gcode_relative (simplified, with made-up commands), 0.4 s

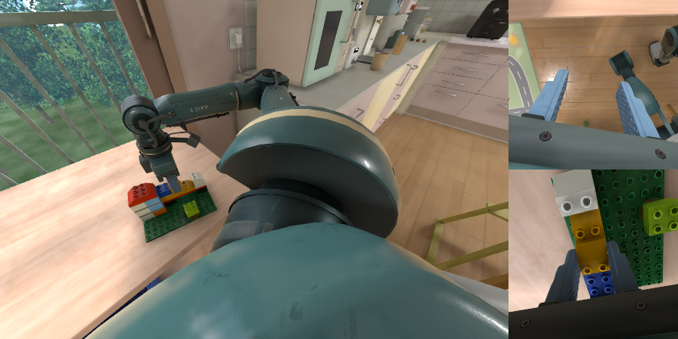R 371 -300 69, 1 0 -100, -76 65 0, 30. L 392 186 221, 0 0 -100, -66 -75 -1, 54. Base. Head -71 45. Camera 55 -77 439, 23 -67 -71, -95 -32 0

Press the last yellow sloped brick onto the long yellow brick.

T1 G91 G1 X-0.3 Y0.0 Z-12.6 A0.0 B0.0 C0.0 S0.0
